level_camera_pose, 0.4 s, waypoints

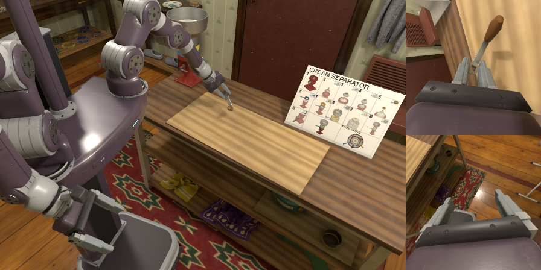R -210 624 350, 68 73 -1, -1 0 -100, 94. L 123 806 1185, 63 77 10, -73 63 -26, 25. Base. Camera 933, 1 68 74, 100 -1 0
R447656337568573499499500400094 L531702546563577510427563474025 B500500500

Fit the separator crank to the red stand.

L503702573564572526424564511015
